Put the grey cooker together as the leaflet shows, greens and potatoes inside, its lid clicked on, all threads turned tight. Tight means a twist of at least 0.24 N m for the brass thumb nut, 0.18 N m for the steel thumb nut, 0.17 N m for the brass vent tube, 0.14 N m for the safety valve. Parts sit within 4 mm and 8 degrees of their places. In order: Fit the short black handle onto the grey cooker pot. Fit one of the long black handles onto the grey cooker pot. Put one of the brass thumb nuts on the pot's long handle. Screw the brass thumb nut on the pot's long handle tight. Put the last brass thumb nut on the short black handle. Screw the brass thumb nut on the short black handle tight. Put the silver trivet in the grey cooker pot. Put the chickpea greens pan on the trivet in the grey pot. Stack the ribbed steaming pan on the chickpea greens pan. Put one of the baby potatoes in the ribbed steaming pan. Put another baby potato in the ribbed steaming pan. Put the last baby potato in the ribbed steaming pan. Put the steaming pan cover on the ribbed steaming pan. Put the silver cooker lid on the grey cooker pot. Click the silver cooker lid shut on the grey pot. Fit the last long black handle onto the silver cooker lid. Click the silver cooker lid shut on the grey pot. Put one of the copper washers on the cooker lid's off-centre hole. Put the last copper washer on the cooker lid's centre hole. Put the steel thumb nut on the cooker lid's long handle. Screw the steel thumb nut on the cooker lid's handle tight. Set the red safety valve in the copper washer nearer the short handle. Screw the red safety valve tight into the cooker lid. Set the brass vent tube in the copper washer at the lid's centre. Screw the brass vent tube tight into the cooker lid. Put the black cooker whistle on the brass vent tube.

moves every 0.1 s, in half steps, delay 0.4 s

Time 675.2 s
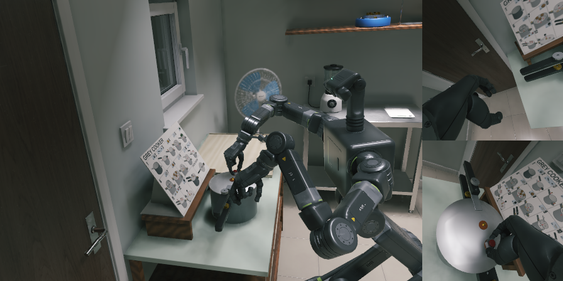C522 R516682598500600500414500449009t512530624i515563625m506545563r490542556l478542551e578632678 L521652490501600500600499505045t515483624i524424625m506423626r490459566l479461560e575655440

hold
Rt510520494i503482494
hold
hold
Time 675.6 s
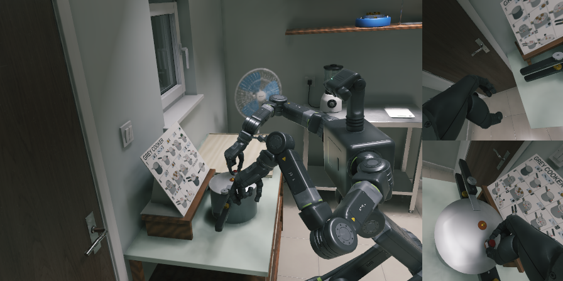C522 R515682598500600499411500455009t512530624i515563625m506545563r490542556l478542551e577632678 L521652490501600500600499505045t515483624i524424625m506423626r490459566l479461560e575655440

Rt505510497i500490497
Rt499500500i499500500
Rt500499500i500501500
Rt500498500i500501500
Rt501498500i500501500
Rt501497500i500502500
Rt502492500i500509499m500499504r500498503l500499503
Rm500499506r500497504
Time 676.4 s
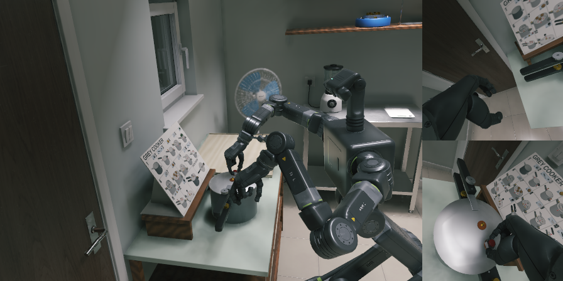C522 R515682598500600499410500456012t512528624i516565626m506545563r490543556l478542551e577631678 L521652490501600500600499505045t515483624i524424625m506423626r490459566l479461560e575655440

Rm500500506r500498506l501498506
Rt501498500i499501500m500500506
R504486501m500500505l500500503
R504468503m500499504r500500502l500500502
R501462522500504500500t500502500r500500503l500500502
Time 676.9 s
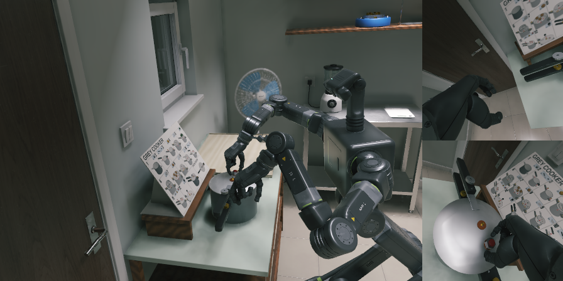C522 R515683598500600500410500456023t514521624i516573625m506544567r490540559l478540554e577631678 L521652490501600500600499505045t515483624i524424625m506423626r490459566l479461560e575655440

R498470556500512500500t501507499i501495499r500500502
R496492586500518500500t500501500i500499500m500500501r500500502
R496516604500522500500t501505499i501494499m500501500r500500501l501500500
R495534610500522500500t500497501i500502501m500501501l501500501e562526535
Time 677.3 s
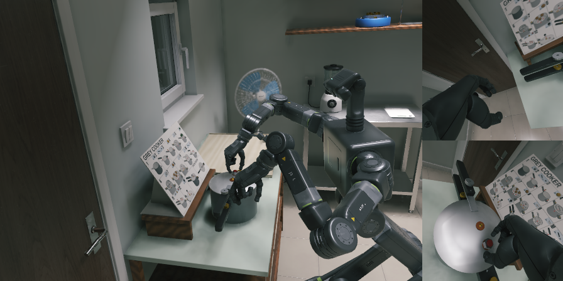C522 R516679599500600500410500456024t515520624i515574625m506543573r490540564l478539558e578631678 L521652490501600500600499505045t515483624i524424625m506423626r490459566l479461560e575655440

R495540610500522500500e562524535
R495540608502522500500e559522528
R495540608502522500500e554522521
R495538610502522500500
